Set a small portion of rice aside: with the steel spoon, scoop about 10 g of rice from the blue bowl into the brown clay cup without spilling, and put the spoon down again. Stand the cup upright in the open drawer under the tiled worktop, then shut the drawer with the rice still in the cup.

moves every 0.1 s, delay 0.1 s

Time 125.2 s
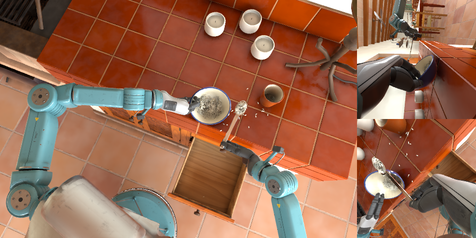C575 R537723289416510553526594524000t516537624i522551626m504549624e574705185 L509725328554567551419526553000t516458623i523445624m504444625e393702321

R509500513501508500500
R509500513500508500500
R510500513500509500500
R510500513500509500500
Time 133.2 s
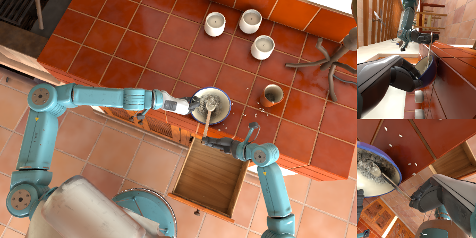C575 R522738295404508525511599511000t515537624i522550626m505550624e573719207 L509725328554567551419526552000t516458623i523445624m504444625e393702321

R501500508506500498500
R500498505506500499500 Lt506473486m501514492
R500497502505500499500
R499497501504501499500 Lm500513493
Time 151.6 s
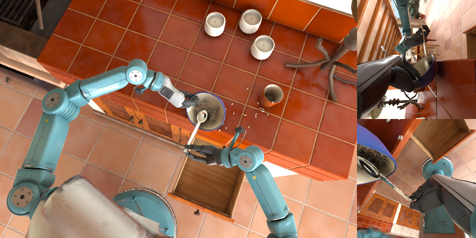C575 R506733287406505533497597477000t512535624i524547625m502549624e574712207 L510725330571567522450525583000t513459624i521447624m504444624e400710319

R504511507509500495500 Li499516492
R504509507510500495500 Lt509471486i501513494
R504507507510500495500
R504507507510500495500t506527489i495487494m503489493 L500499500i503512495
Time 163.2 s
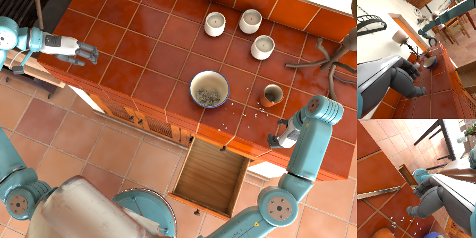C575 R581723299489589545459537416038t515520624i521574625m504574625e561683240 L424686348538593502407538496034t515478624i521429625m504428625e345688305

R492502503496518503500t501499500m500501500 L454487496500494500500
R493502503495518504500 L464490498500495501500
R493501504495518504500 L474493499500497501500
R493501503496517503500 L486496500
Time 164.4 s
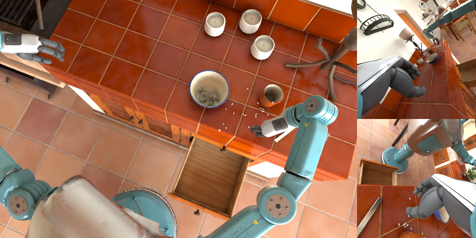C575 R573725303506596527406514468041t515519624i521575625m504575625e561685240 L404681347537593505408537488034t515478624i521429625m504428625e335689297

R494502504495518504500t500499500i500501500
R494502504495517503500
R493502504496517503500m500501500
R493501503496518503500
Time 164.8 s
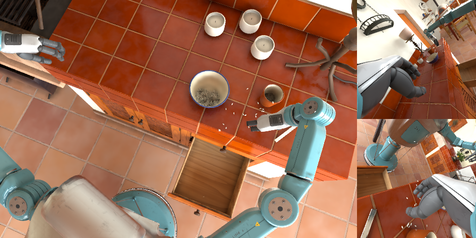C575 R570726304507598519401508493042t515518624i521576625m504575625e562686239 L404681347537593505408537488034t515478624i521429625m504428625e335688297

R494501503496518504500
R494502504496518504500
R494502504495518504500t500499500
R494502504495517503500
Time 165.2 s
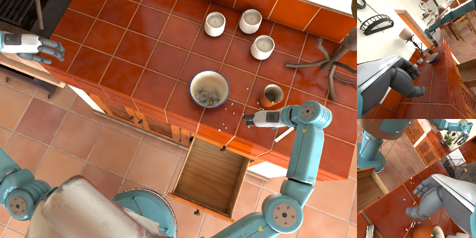C575 R567727306505599509403502523043t515518624i521576625m504576625e565687234 L404681347537593505408537488034t515478624i521429625m504428625e335688297

R494502504496517503500
R495502503496517503500
R495501503496516503500i500501500
R496501503497512503500
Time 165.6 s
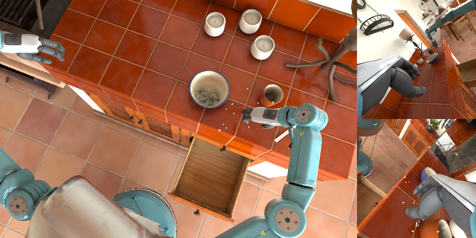C575 R564727307502600502411501546044t515517624i521576625m504576625e567687231 L404681347537593505408537488034t515478624i521429625m504428625e335688297

R497501502499508502500
R498501500499505501500
R499500500
L500500500
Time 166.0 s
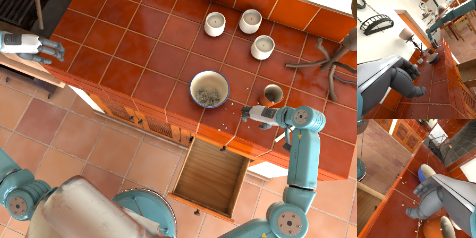C575 R563728307500600500416500554044t515517624i521577625m504576625e567687230 L404681347537593505408537488034t515478624i521429625m504428625e335688297

hold
hold
Rt500498501i500502501m500499499
Rt500492502i499510502m501488493
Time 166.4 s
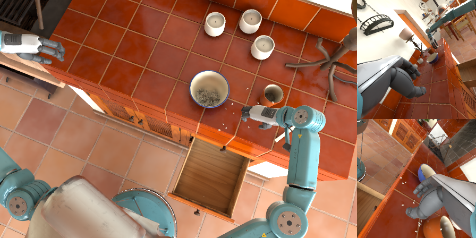C575 R563728307500600500416500554045t515517624i521577625m504576625e567687230 L404681347537593505408537488034t515478624i521429625m504428625e335688297

Rt500482501i497519501m501474478
Rt500477499i495521499m502470459
Rt500478497i495519496m502482461
Ri497511497m501493473
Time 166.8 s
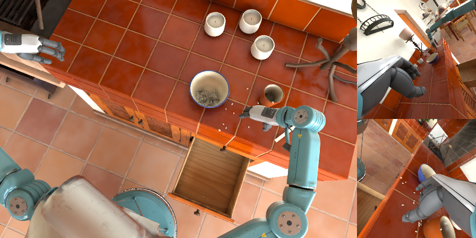C575 R563728307500600500416500554060t515498625i517598626m505546594e567687230 L404681347537593505408537488034t515478624i521429625m504428625e335688297

hold
Rm500499495
hold
hold
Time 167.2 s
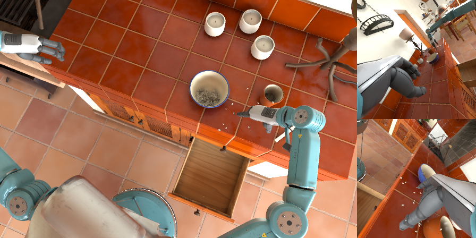C575 R563728307500600500416500554072t515488623i515606624m506544575e567687230 L404681347537593505408537488034t515478624i521429625m504428625e335688297

R500502500t500507502i500498501
R500505500500499500500t500513502i500493502
R500508500500498500500t500515501i500489502
R500510500500498500500t500512497i500488501
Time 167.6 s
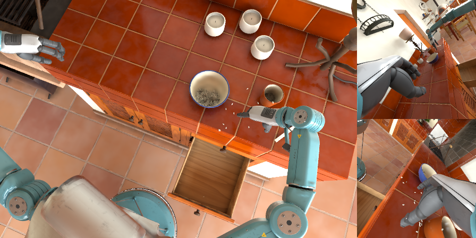C575 R563729307500600500415500552057t515499625i515599626m506544575e567688230 L404681347537593505408537488034t515478624i521429625m504428625e335688297

R500511499500498500500t500509492i500488496
R500511499500498500500t501511485i500490491
R500511500500498500500t501510485i500489484
R500511500500498500500t501510489i501490486
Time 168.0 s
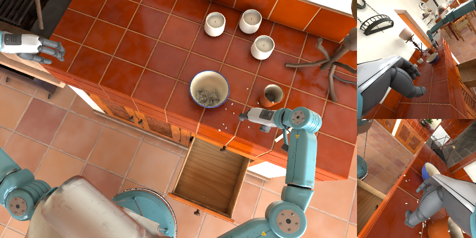C575 R563734307500600500413500550035t516513612i515583617m506544575e567690231 L404681347537593505408537488034t515478624i521429625m504428625e335688297

R499511500500497500500t501512495i501490491
R499510500i501490497
R500509500500498500500t501511499i501491499
R500508499
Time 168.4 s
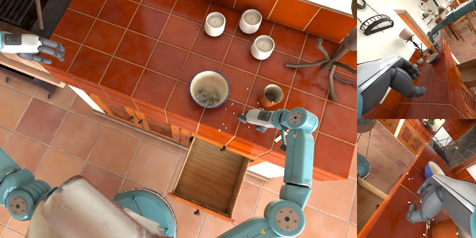C575 R563739307500600500412500547017t517525607i517570608m506544575e567692231 L404681347537593505408537488034t515478624i521429625m504428625e335688297

R500506500i501495500
R500504500t500499500i500499499
R500504500t500497499i501494498m500500498
R500505500t500496500i500498500m500500499
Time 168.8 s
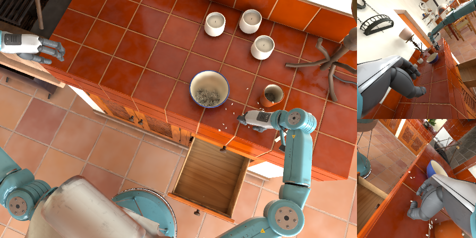C575 R563740307500600500411500546011t517529606i517567607m506544575e567693231 L404681347537593505408537488034t515478624i521429625m504428625e335688297

R500505500t500501500i500499500
R500504500t501507498i501495498m500500499
R500504500t500501500i500499500m500500501
R500504500t500502500i500498500
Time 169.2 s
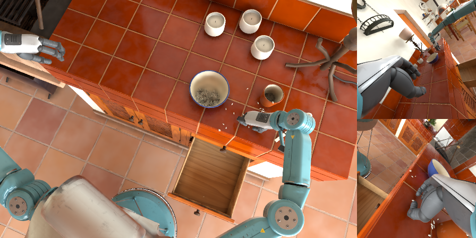C575 R563742307500600500411500547007t518531605i518562606m506544573e568693231 L404681347537593505408537488034t515478624i521429625m504428625e335688297

R500504500t501506498i501494498m500500498
R500504500t500500501i500499500m500500501
R500504500t500499501i500502501m500500501
R500504500i499505502
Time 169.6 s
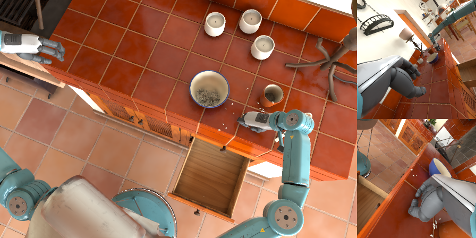C575 R563744307500600500411500546005t518532606i518561607m506543574e568694231 L404681347537593505408537488034t515478624i521429625m504428625e335688297

hold
hold
hold
R501502500501500502500
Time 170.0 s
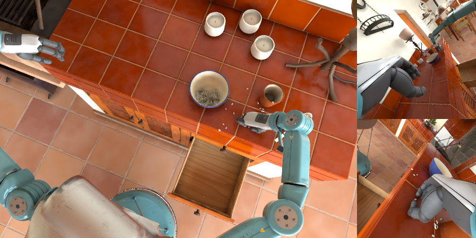C575 R563745307500600500411500546008t518531606i518563607m506543574e568695231 L404681347537593505408537488034t515478624i521429625m504428625e335688297

R501503500502500504500t500503500i500498501
Rt500505500i500496500
Ri500495500
Ri501495500
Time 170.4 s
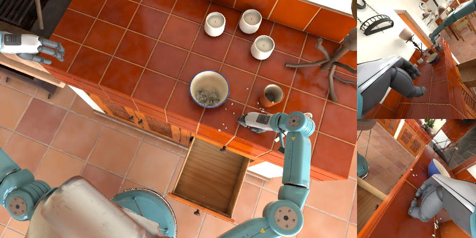C575 R563745307496600502412496547004t518534606i518561608m506543574e568696231 L404681347537593505408537488034t515478624i521429625m504428625e335688297

Ri501495501
Ri501496501
Rt500501501i500496501
Rt500502500i500495500
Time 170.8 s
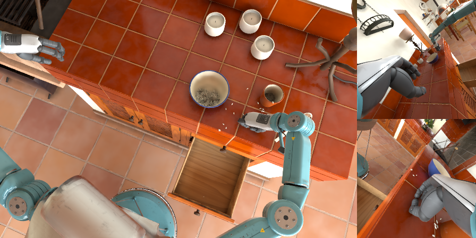C575 R563745307496600502412496546000t518536606i519556608m506543574e568696231 L404681347537593505408537488034t515478624i521429625m504428625e335688297

Rt500503500
Rt500503500
Rt500503500
Rt500503500i501496499
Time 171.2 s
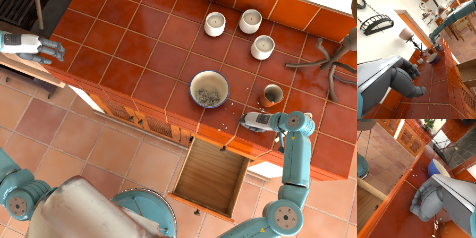C575 R563745307496600502412496546000t518539606i519552607m506543574e568696231 L404681347537593505408537488034t515478624i521429625m504428625e335688297

Rt500504500
hold
R500503499t500504500i500497499
Rt500504500
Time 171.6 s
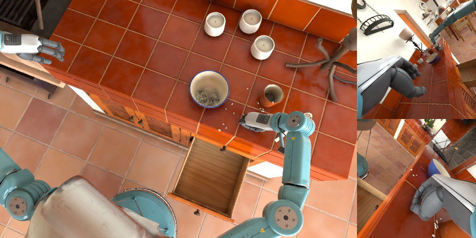C575 R563745307496600502412496547000t517541606i520550607m506543574e568696231 L404681347537593505408537488034t515478624i521429625m504428625e335688297

hold
hold
Rt501505500
hold
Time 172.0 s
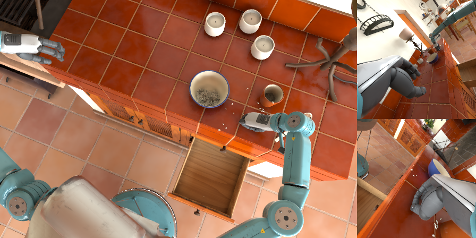C575 R563745307496600502412496547000t517541607i519551608m506543574e568696231 L404681347537593505408537488034t515478624i521429625m504428625e335688297

Ri500499500
Rt501502498i501498498
Rt501504497i501495497m500500497
hold
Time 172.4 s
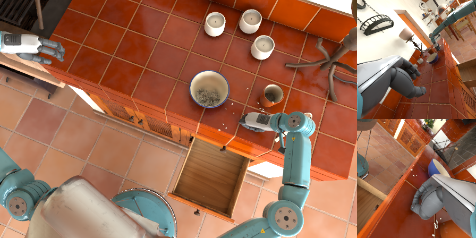C575 R563745307496600502412496547000t517541606i520551608m506544574e568696231 L404681347537593505408537488034t515478624i521429625m504428625e335688297

Rm500500497
Rt501504498m500500497
Rm500500497
Rm500500497
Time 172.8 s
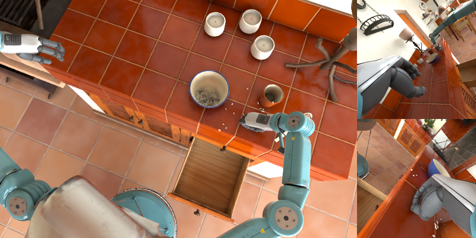C575 R563745307496600502412496546000t517541606i519551607m506544570e568696231 L404681347537593505408537488034t515478624i521429625m504428625e335688297

Rm500500497
Rm500500497
Rm500500497
R501502500m500501498
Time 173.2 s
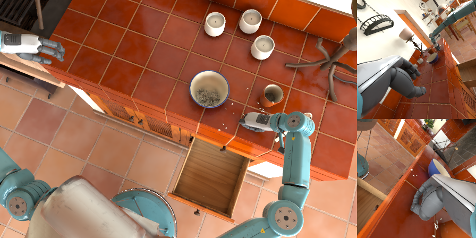C575 R563745307496600502412496546000t517541606i519551607m506544566e568696231 L404681347537593505408537488034t515478624i521429625m504428625e335688297

R501499500m500501498
R500495500
R500492500
R500490500
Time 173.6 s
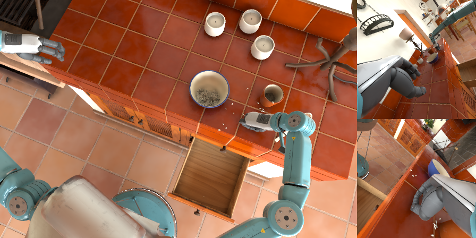C575 R563743307496600502412496546000t517541606i519551608m506545564e568695231 L404681347537593505408537488034t515478624i521429625m504428625e335688297

R500491500
R500491500
R500491500i501497498
R500493500
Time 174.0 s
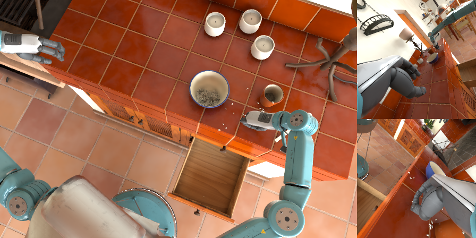C575 R563739307496600502412496546000t517541606i519551608m506545564e568693231 L404681347537593505408537488034t515478624i521429625m504428625e335688297

Rt501503499i500498499m500500501
Rt501502499m500499502
R500500501i500498499m500499503
Ri501498499
